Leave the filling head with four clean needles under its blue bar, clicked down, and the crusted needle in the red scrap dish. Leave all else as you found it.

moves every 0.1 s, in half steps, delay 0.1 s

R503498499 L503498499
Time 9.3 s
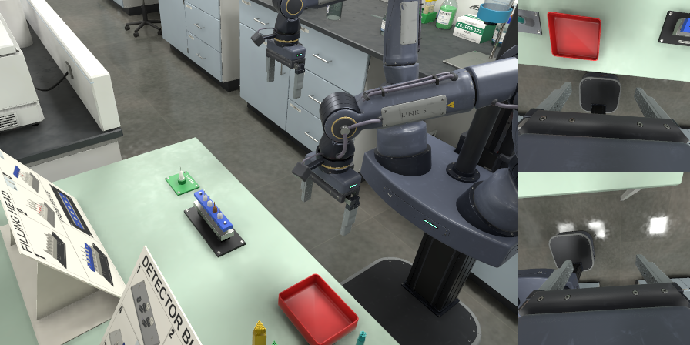C538 R516632516500600500443500582110e589558539 L534651408500600500442500582110e610571408

B502497500
B506490499
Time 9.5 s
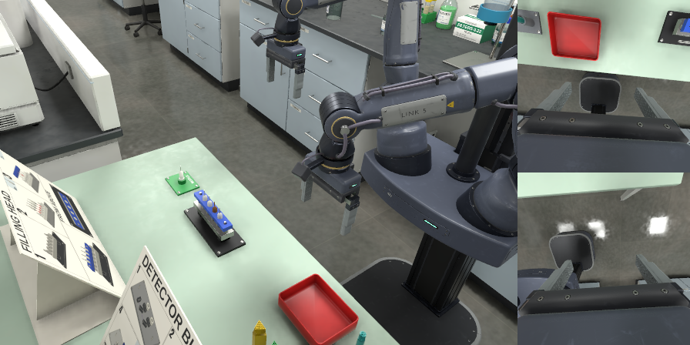C538 R516632516500600500443500582110e589558539 L534651408500600500442500582110e610571408

B512480497
B517471496
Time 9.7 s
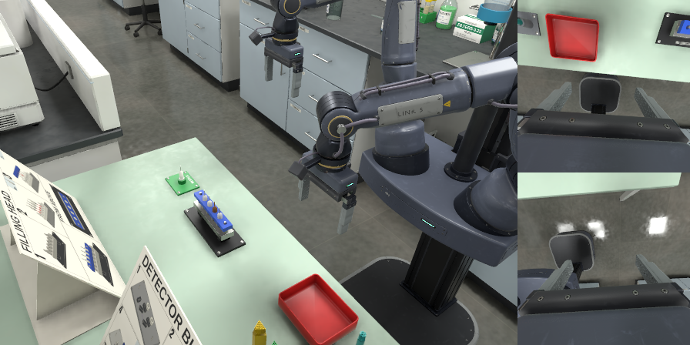C538 R514632517500600500443500582110e587558540 L531650409500600500443500582110e608571409

L498500504 B523462495
B527456494
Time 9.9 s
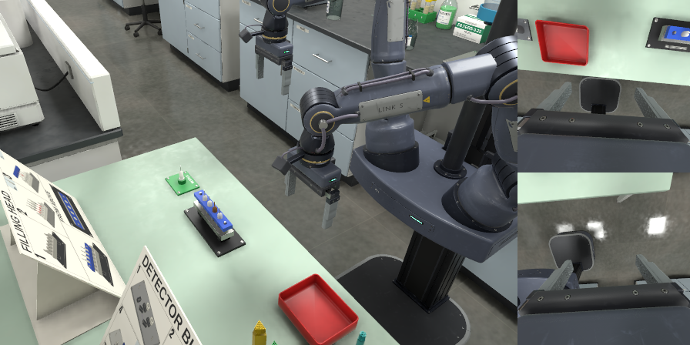C538 R506632521500600500443500582110e581558543 L523651413500600500443500582110e601571412

B530450494
B532446493
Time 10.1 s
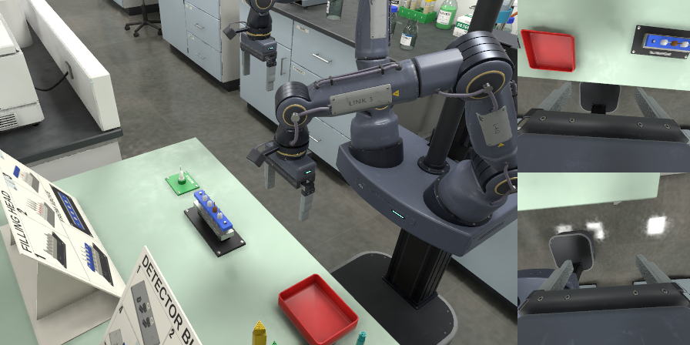C538 R495632527500600500444500583110e571558548 L511651419500600500444500583110e590571417

B533445493
B533445493
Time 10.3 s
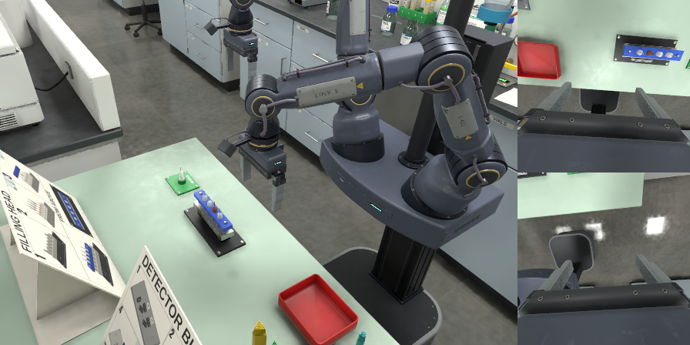C538 R482632535500600500445500584110e559558555 L497651427500600500445500583110e577571423

B532447493
B529451494
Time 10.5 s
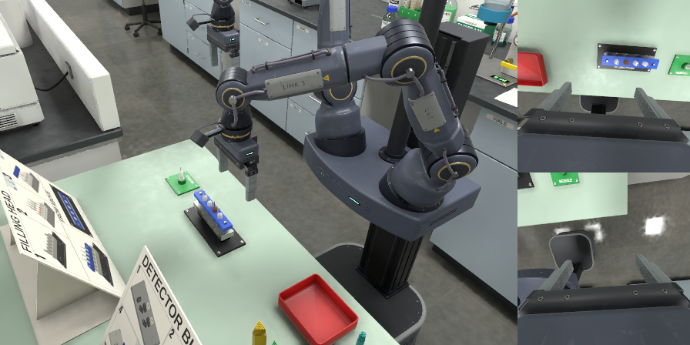C538 R467632544500600500446500584110e541558565 L481651436500600500446500584110e556571433

B526457495
B521464495
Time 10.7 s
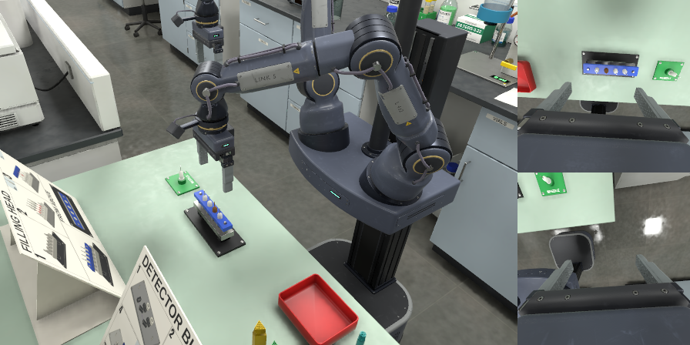C538 R457632551500600500447500585110e532558570 L470651442500600500447500585110e546571438

B517472496
B512481498
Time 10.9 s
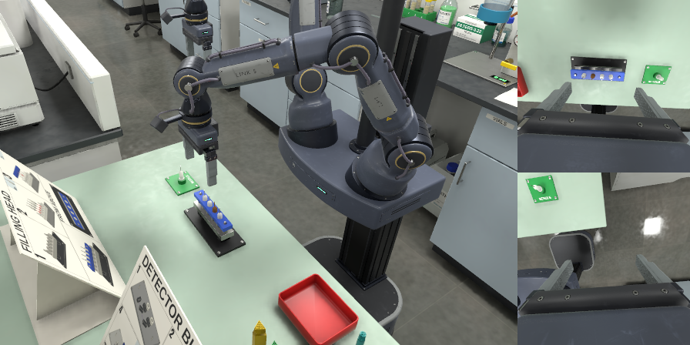C538 R451632555500600500447500585110e525558574 L463651446500600500447500585110e539571442

B505491499
hold
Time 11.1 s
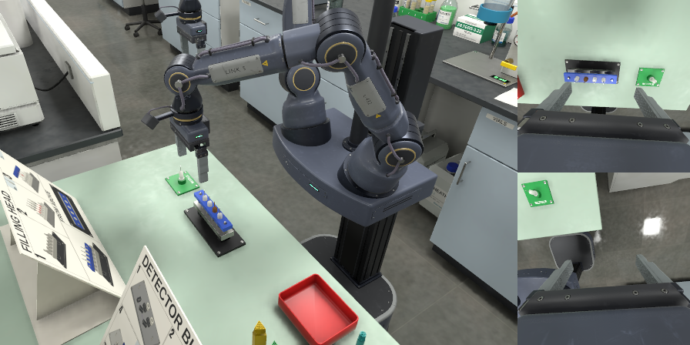C538 R448632556500600500447500585110e524558575 L460651447500600500447500585110e537571443

hold
hold
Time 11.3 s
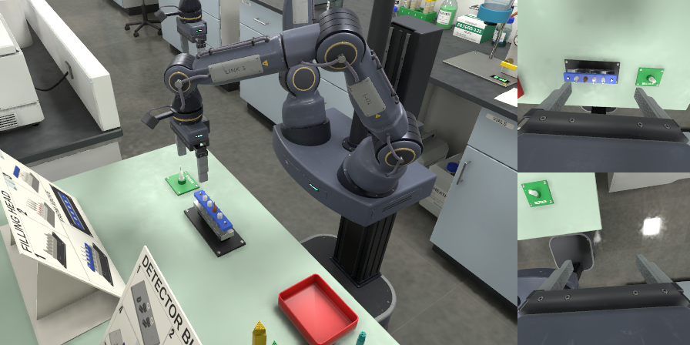C538 R449632556500600500447500585110e523558575 L461650447500600500447500585110e536571443

hold
hold
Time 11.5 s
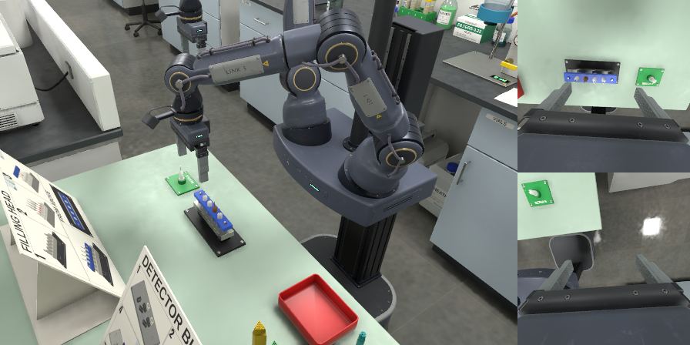C538 R448632556500600500448500585110e523558575 L460651448500600500447500585110e536571443

hold
hold
hold
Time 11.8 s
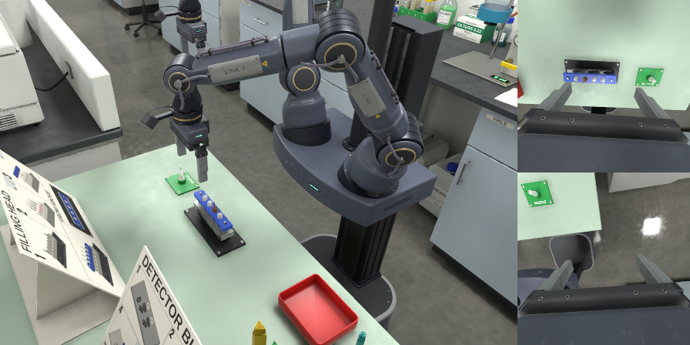C538 R448632556500600500448500585110e523558575 L460651448500600500447500585110e536571443

R505502485500492500460 L507500495500512500460
R510508467500482500460 L514502489500524500460
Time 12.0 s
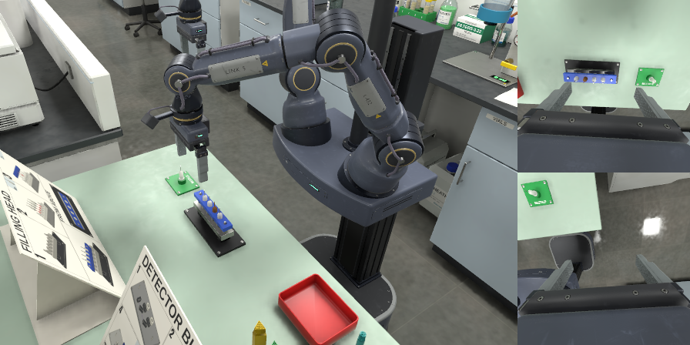C538 R449632556500600500447500585110e523558575 L460651448500600500448500586110e536571443

R515516440500472500460 L526504480500530500460
R519520418500466500460 L537506472500536500500
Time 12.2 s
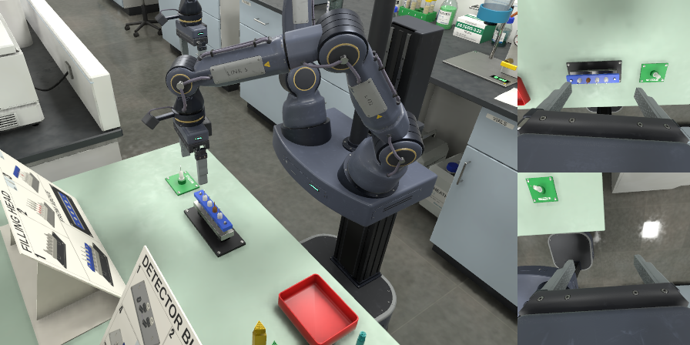C538 R450634549500600500437500578089e522558575 L463651445500600500461500592103e538570441

R523524406500462500460 L546508463500538500460
R525526403499462502471 L553510457500538500460
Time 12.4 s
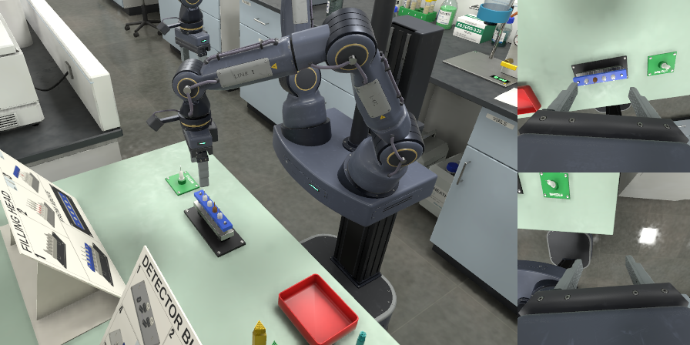C538 R452637538501600500427500568060e518558575 L468652441500600500475500597075e542569438

R522526404499462502500 L556510457502538501460
R523526402500462500500 L557512455500540500500
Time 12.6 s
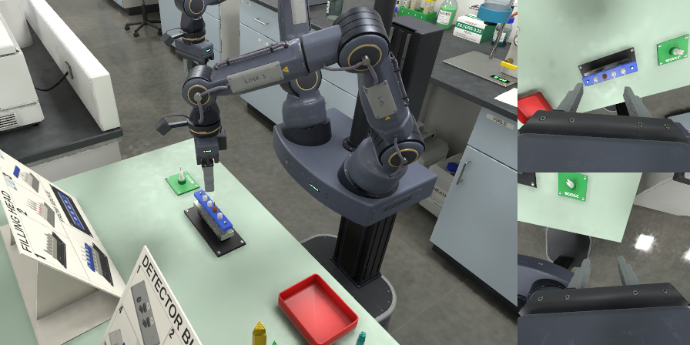C538 R454640528500600500418500557045e514559573 L474654436500600500489500599056e547567434

R522526404498462499500 L555512454500538500500
R522526404498462499500 L554510456500538500500
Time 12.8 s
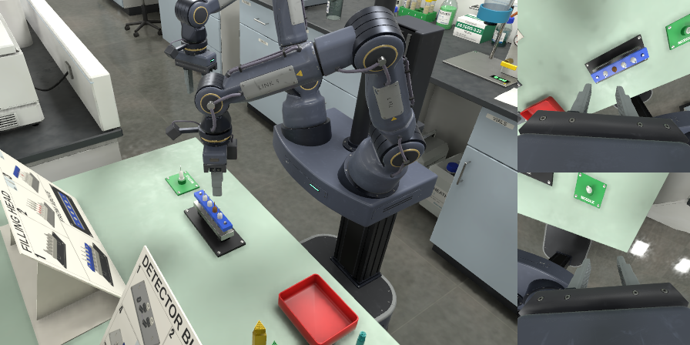C538 R456643517500600500410500544045e508559570 L479655431500600500504500600035e552566431

R523526402500462500500 L554510456500538500500
R521526405499462502500 L553512457500538500500
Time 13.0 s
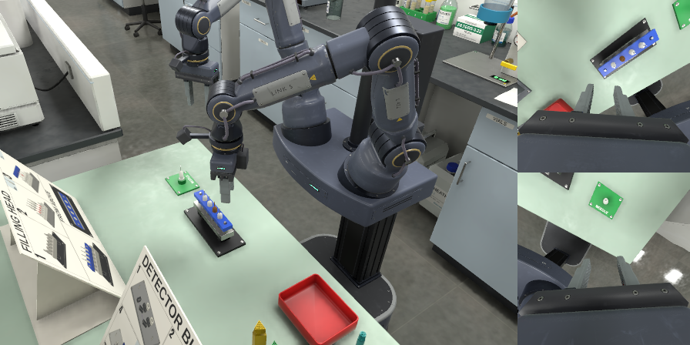C538 R458645509501600501406500534045e505560568 L484656427500600500515500599035e555566430

R522526404497462501500 L556512457500538500500
R522526404498464499500 L556510457500538500500
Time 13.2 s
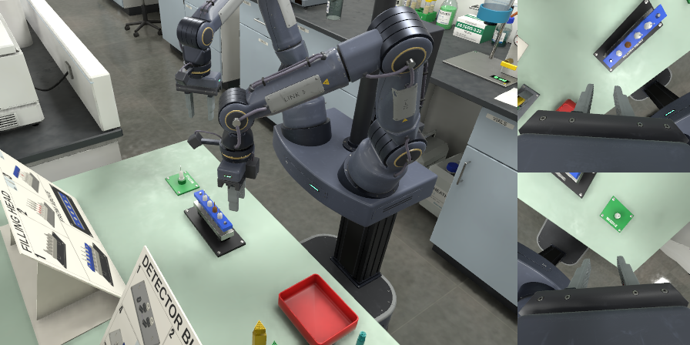C538 R460649498500600501402500519045e498561563 L489658423500600500530500595035e559565428

R522526404500462500500 L554510456500538500500
R522526404499462502500 L551510457498538499500
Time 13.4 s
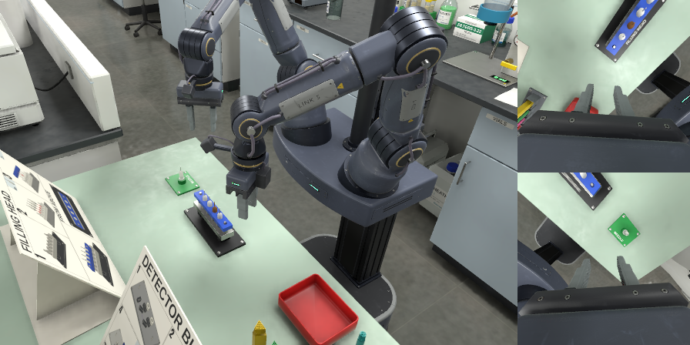C538 R463652487501600501400501506045e492563556 L495659418500600500543500590035e564565426

R522526404497462501500 L546508463498538499500
R522528404498462499500 L540508469500538500500
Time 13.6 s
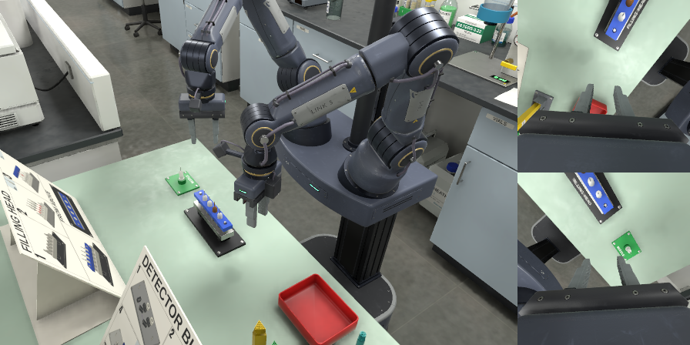C538 R465655474500600500401500487045e485567544 L502660412500600500559500581035e570564424

R521528405498462499500 L533506474500538500500
R522528408499462502500 L526504480500538500500
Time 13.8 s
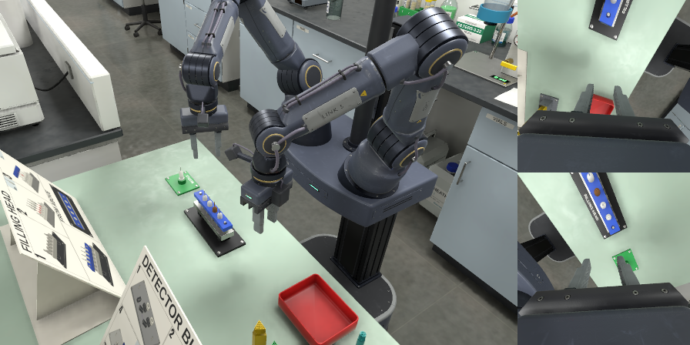C538 R467658466501600500403501476045e483569539 L505661410500600500568500574035e571564424

R520532416499462502500 L517502488500534500500
R517540423497464501500 L512502495500526500500
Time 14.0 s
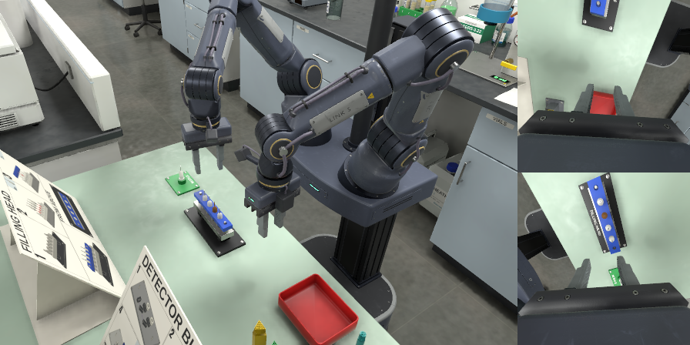C538 R469661456500600501407500462045e480573530 L507662407500600500577500563035e573564423

R513552439497470501500 L504500500500514500500
R511560456500480500500 L502498501
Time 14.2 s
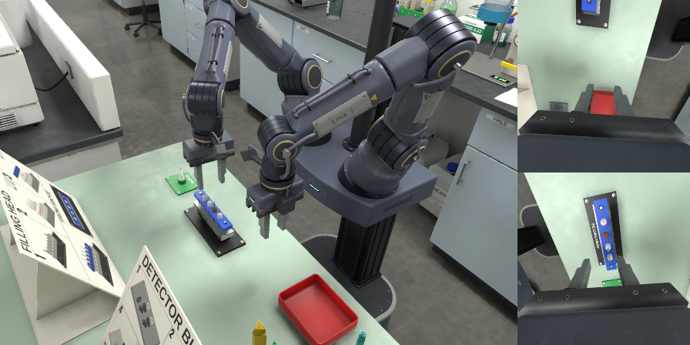C538 R471668446500600500414500448045e477580519 L508662407500600501583500556035e574564423

R505564478500490500500e481540466
R501558494497496501500 L501498503498500499500
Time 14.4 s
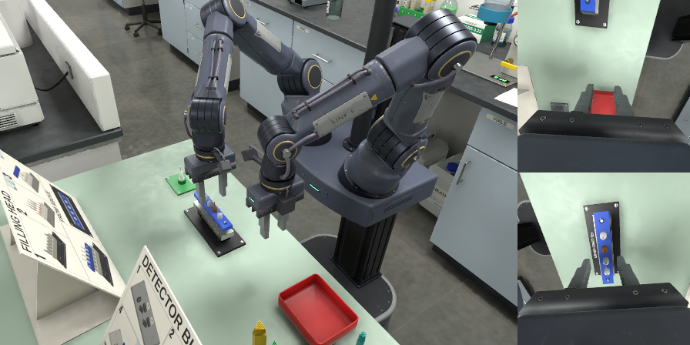C538 R472673443500600501417501445045e476583516 L508662407500600501583500556035e574564423

R501544503
R501526503 L501498503500500500500
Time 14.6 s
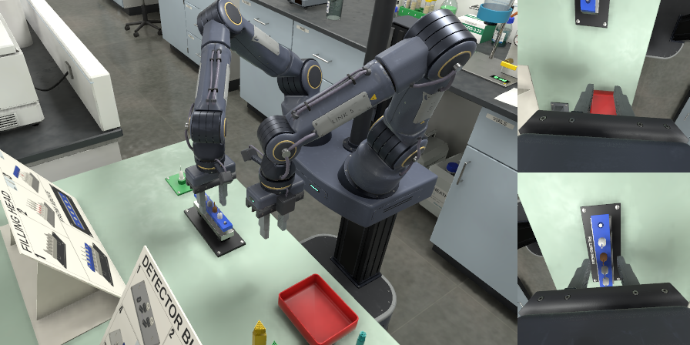C538 R472680443500600500417500444045e474587513 L508662407500600500583500556035e574564423

R501512503
hold
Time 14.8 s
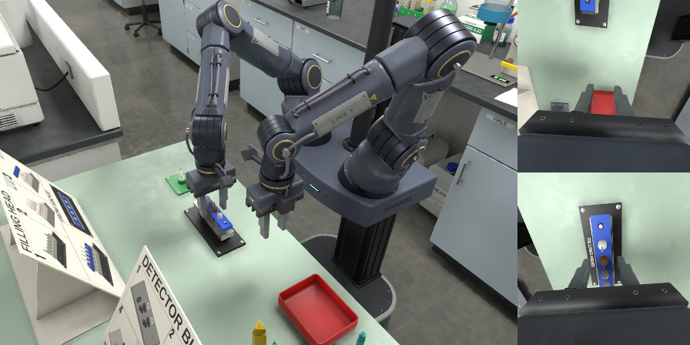C538 R472682443500600500417500444045e474587513 L508662407500600500583500556035e574564423

hold
hold
hold
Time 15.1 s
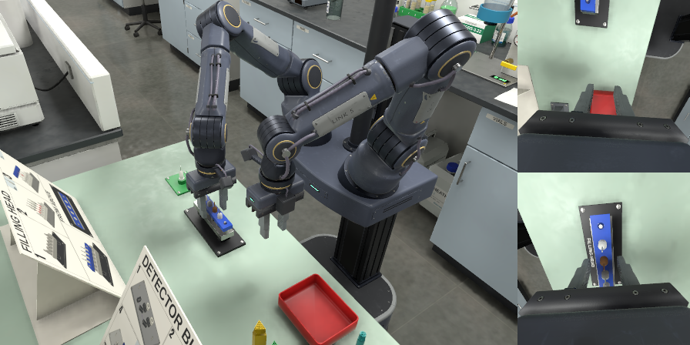C538 R472682443500600500417500444045e474587513 L508662407500600500583500556035e574564423

hold
R501496503 L502498505
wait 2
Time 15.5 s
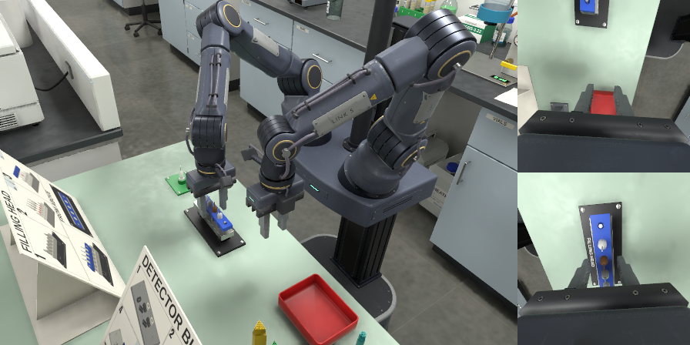C538 R472682443500600500417500444045e474587513 L508662407500600500583500556035e574564423

hold
R501498503500500500490
R499498502500500500460
R499500502500500500460
R501500503500500500460
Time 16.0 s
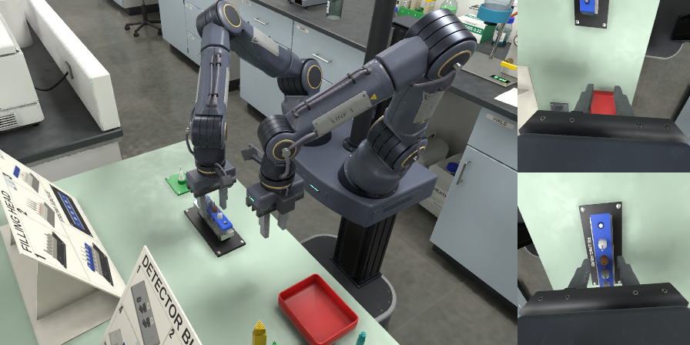C538 R472682443500600500417500444045e474587513 L508662407500600500583500556035e574564423

R501498503500500500462
hold
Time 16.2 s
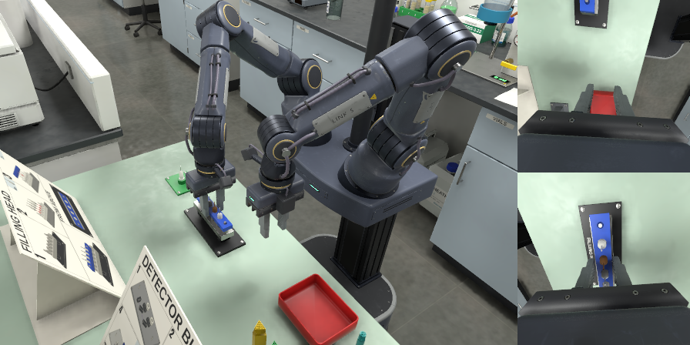C538 R471682443500600500417500444026e474587513 L508662407500600500583500556035e574564423

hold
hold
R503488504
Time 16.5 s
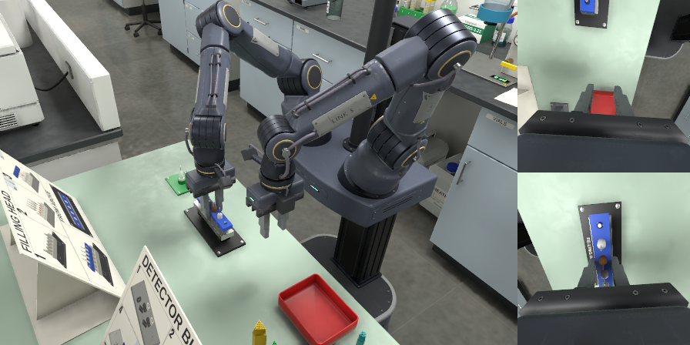C538 R471682443500600500417500444025e474587513 L508662407500600500583500556035e574564423

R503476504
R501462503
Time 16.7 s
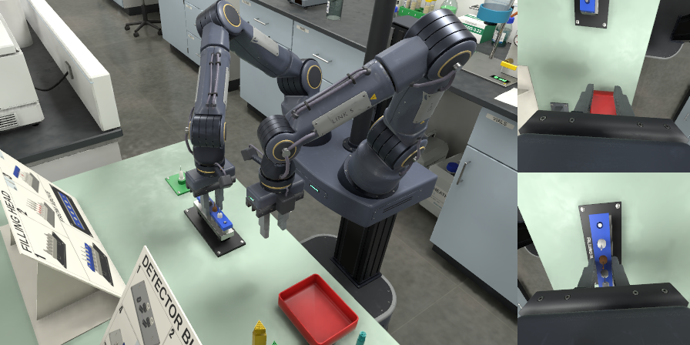C538 R471680443500600500417500444025e474586514 L508662407500600500583500556035e574564423

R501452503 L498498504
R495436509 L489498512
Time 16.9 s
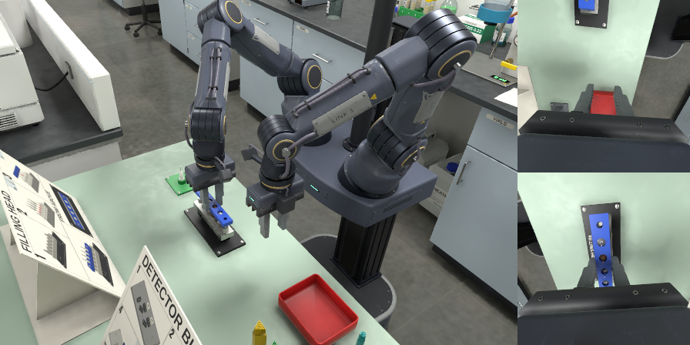C538 R472676443500600500417500444026e475585514 L508662407500600500583500556035e574564423

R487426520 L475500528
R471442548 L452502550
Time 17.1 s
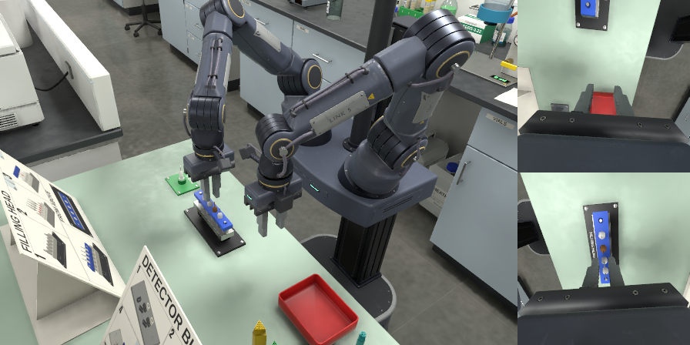C538 R471669444500600500417500444008e476583517 L506662409500600500583500556035e574564423

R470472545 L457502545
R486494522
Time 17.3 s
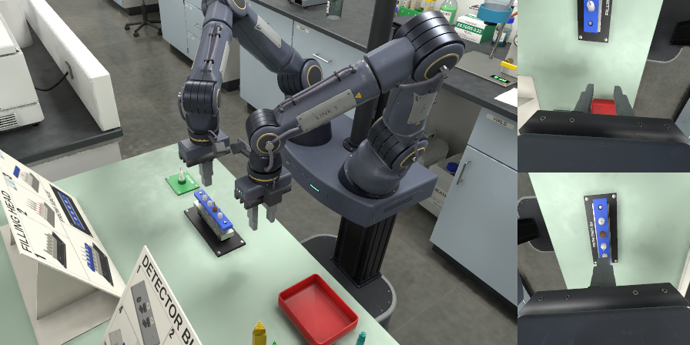C538 R466663450500600500417500444000e476579524 L500662415500600500583500556035e568565423

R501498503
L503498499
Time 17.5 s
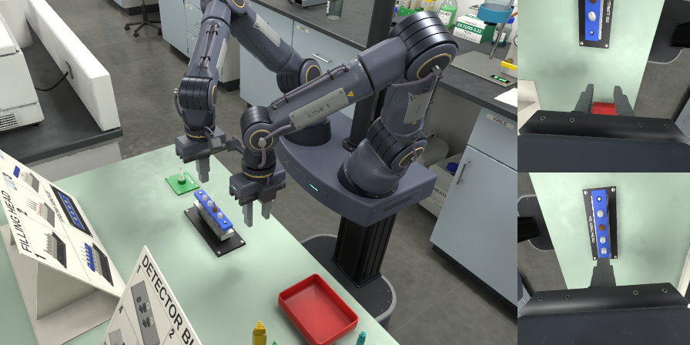C538 R466663451500600500417500444000e476579524 L499662415500600500583500556035e568566423

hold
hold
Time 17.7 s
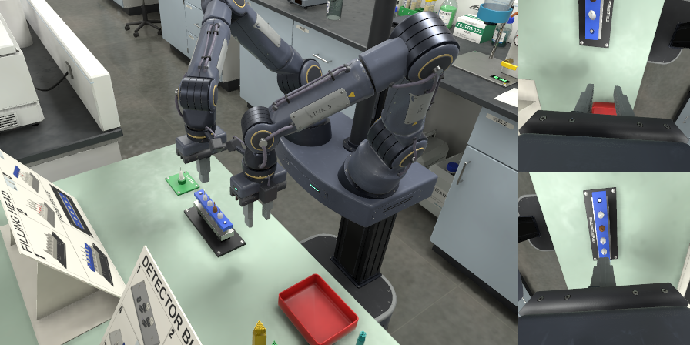C538 R466663450500600500417500444000e476579524 L499662415500600500583500556035e568566423

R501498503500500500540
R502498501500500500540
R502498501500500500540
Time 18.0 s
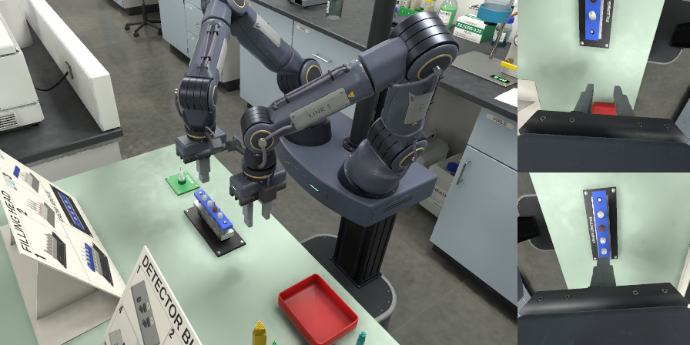C538 R466663451500600500417500444000e476579524 L499662415500600500583500556035e568566423

R502500501500500500540
R501498503500500500540
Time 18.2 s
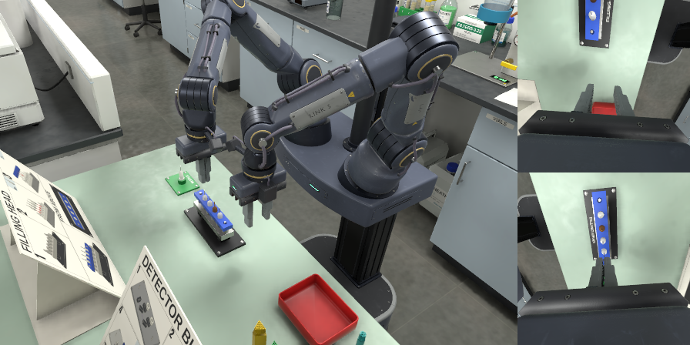C538 R466663450500600500417500444009e476579524 L499662415500600500583500556035e568566423

R501498503500500500530
hold
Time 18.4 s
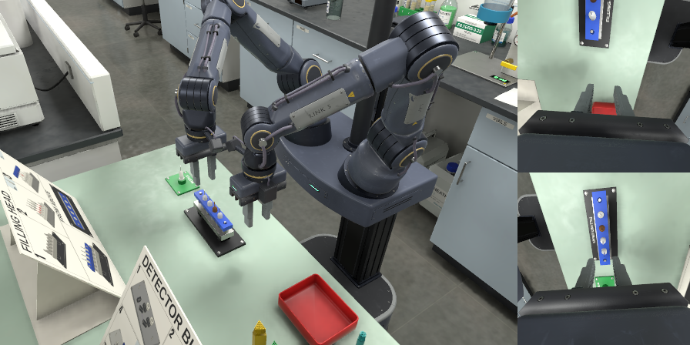C538 R466663451500600500417500444037e476579524 L499662415500600500583500556035e568566423

hold
R503500499
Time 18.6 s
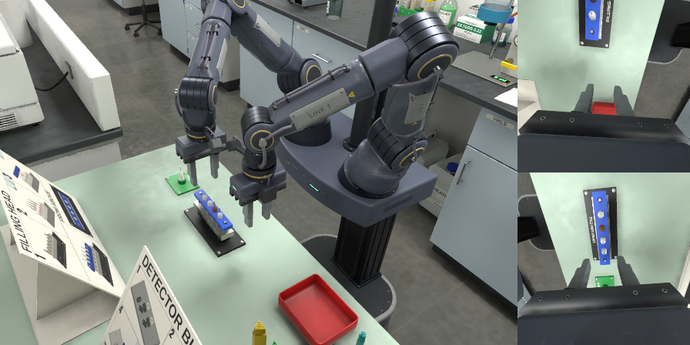C538 R466663451500600500417500444046e476579524 L499662415500600500583500556035e568566423

R511504488
R519510476
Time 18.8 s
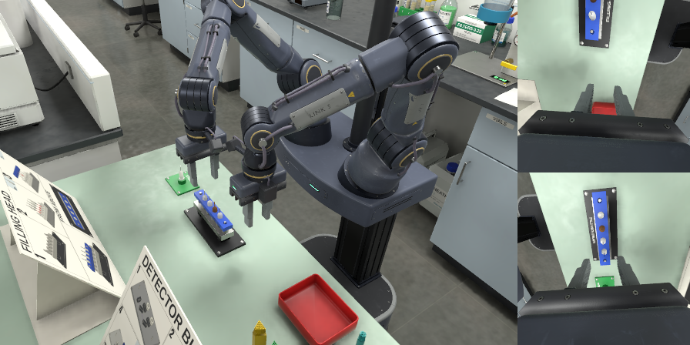C538 R467663450500600500417500444046e476579524 L499662415500600500583500556035e568566423

R523532469
R523554469
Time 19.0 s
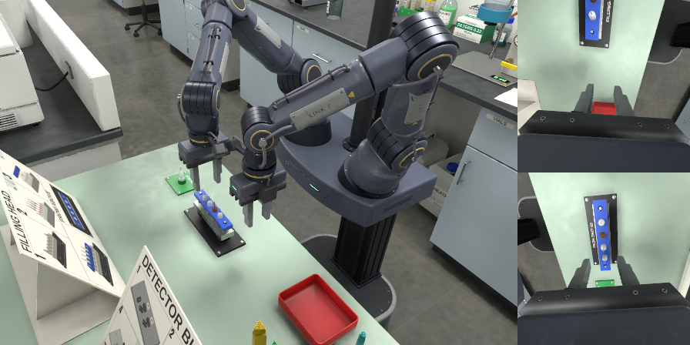C538 R469665447500600500417500444046e476580521 L499662415500600500583500556035e568566423

R514566480
R505564494
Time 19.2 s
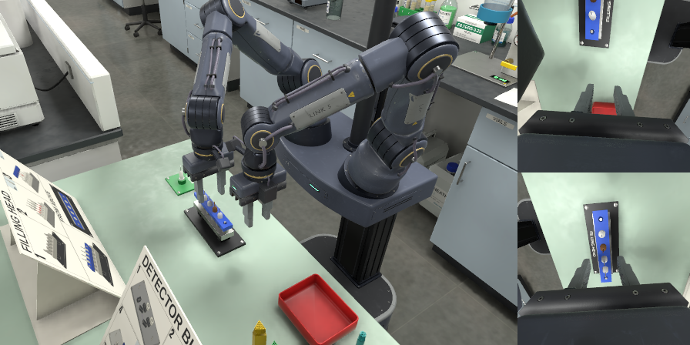C538 R471672443501600500417501444046e476583516 L499662415500600500583500556035e568566423

R502548501
R501530503
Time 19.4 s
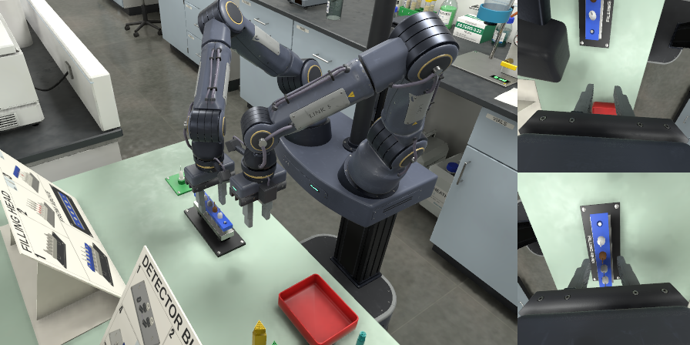C538 R471679443501600500417501444046e475586514 L499662415500600500583500556035e568566423

hold
R501502503
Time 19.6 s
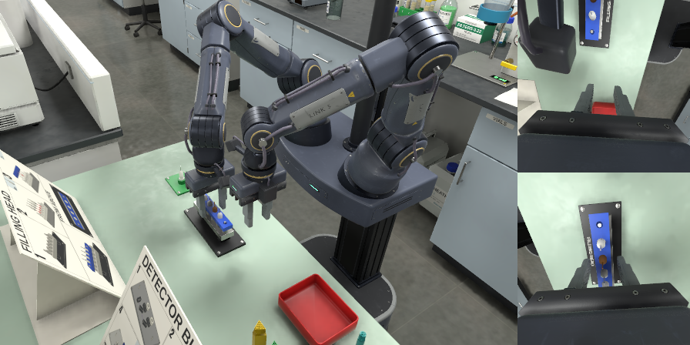C538 R471682443500600500417501444046e474587513 L499662415500600500583500556035e568566423

hold
hold
R501498503500500500460
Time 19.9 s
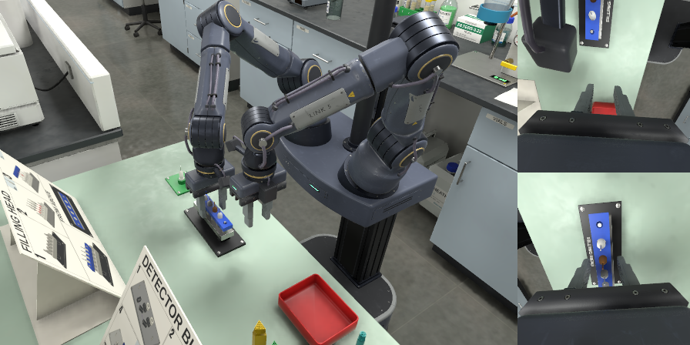C538 R471682443500600500417500444046e474587512 L499662415500600500583500556035e568566423

R501498503500500500460
R502498501499500502460
hold
R501498503500500500461
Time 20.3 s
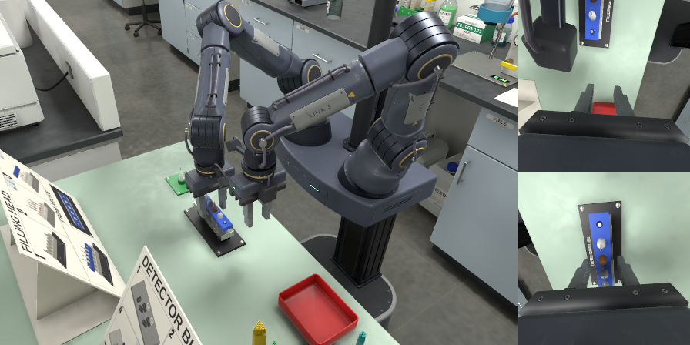C538 R471682443500600500417500444039e474587512 L499662415500600500583500556035e568566423

R501498503
R502496501
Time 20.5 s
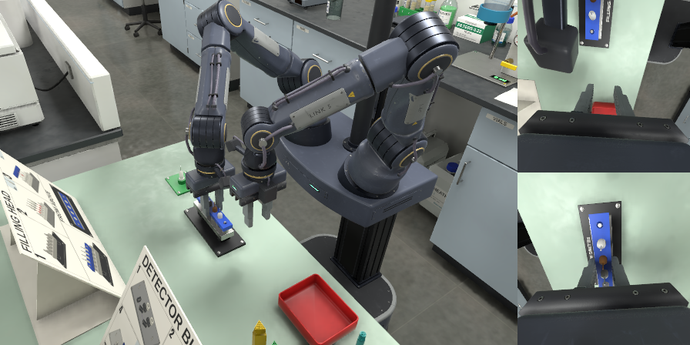C538 R471682443500600500417500444025e474587513 L499662415500600500583500556035e568566423

R502488501
R501476503
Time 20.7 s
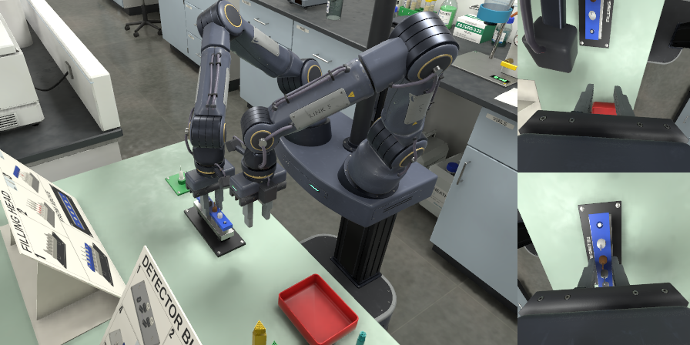C538 R471682443500600500417500444025e474587512 L499662415500600500583500556035e568566423

R501464503
R499452502
